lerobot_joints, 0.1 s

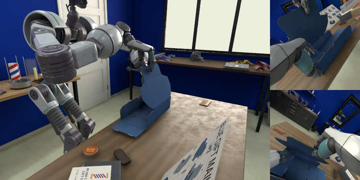R joints 100 45 -70 133 33 -107 86, 660 -128 266, 24 -6 -97, 93 -27 25, 0, tips 20 48 154, 27 66 155, 6 67 154. L joints 93 50 -88 122 29 -38 49, 649 4 74, 22 -24 -95, -67 66 -33, 80, tips 21 -10 154, 30 -108 155, 6 -112 154. Torso joints 441. Base. Camera 853 -1024 461, -27 90 -33, 96 29 1
{"right_j1.pos": 99.9, "right_j2.pos": 45.4, "right_j3.pos": -69.8, "right_j4.pos": 132.7, "right_j5.pos": 33.0, "right_j6.pos": -106.6, "right_j7.pos": 85.7, "right_grip.pos": 0, "right_thumb_x.pos": 20.1, "right_thumb_y.pos": 48.3, "right_thumb_z.pos": 153.6, "right_index_x.pos": 27.5, "right_index_y.pos": 65.6, "right_index_z.pos": 154.8, "right_middle_x.pos": 5.6, "right_middle_y.pos": 67.0, "right_middle_z.pos": 153.9, "left_j1.pos": 92.7, "left_j2.pos": 50.1, "left_j3.pos": -88.3, "left_j4.pos": 122.0, "left_j5.pos": 29.1, "left_j6.pos": -37.9, "left_j7.pos": 49.3, "left_grip.pos": 67, "left_thumb_x.pos": 21.4, "left_thumb_y.pos": -10.0, "left_thumb_z.pos": 153.6, "left_index_x.pos": 29.8, "left_index_y.pos": -108.0, "left_index_z.pos": 154.9, "left_middle_x.pos": 6.0, "left_middle_y.pos": -111.8, "left_middle_z.pos": 154.0, "t1.pos": 440.7, "forward.pos": 0.0, "left.pos": 0.0, "turn_left.pos": 0.0}

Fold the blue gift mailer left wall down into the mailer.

{"right_j1.pos": 100.2, "right_j2.pos": 45.3, "right_j3.pos": -69.5, "right_j4.pos": 132.3, "right_j5.pos": 33.7, "right_j6.pos": -106.6, "right_j7.pos": 85.5, "right_grip.pos": 0, "right_thumb_x.pos": 24.3, "right_thumb_y.pos": 74.0, "right_thumb_z.pos": 143.0, "right_index_x.pos": 28.5, "right_index_y.pos": 47.5, "right_index_z.pos": 147.2, "right_middle_x.pos": 6.3, "right_middle_y.pos": 61.0, "right_middle_z.pos": 151.2, "left_j1.pos": 101.9, "left_j2.pos": 48.8, "left_j3.pos": -95.0, "left_j4.pos": 117.1, "left_j5.pos": 52.4, "left_j6.pos": -33.6, "left_j7.pos": 28.5, "left_grip.pos": 62, "left_thumb_x.pos": 21.4, "left_thumb_y.pos": -15.8, "left_thumb_z.pos": 153.6, "left_index_x.pos": 29.8, "left_index_y.pos": -104.2, "left_index_z.pos": 154.9, "left_middle_x.pos": 6.0, "left_middle_y.pos": -107.3, "left_middle_z.pos": 154.1, "t1.pos": 439.3, "forward.pos": 0.0, "left.pos": -0.1, "turn_left.pos": 0.0}
